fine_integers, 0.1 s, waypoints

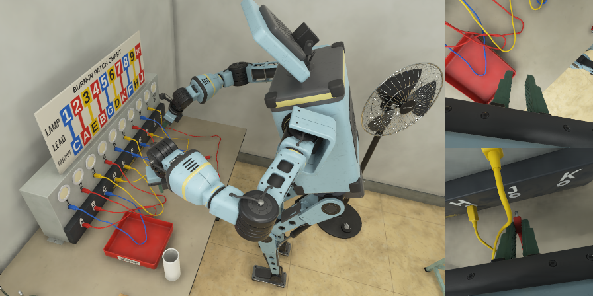R 674 -51 54, 48 1 -88, 1 -100 0, 11. L 440 430 206, 11 -21 -97, -85 -53 2, 22. Base. Camera 106 1056 1016, 18 -72 -67, -96 -28 5
67448,-5076,5442,-30380,-211,-7826,1069,43984,42987,20639,26197,-14511,3079,2169,0,0,0

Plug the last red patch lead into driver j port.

68159,-5426,5373,-30422,1,-7980,0,44027,42904,20700,26199,-14510,3078,2169,3,-2,0
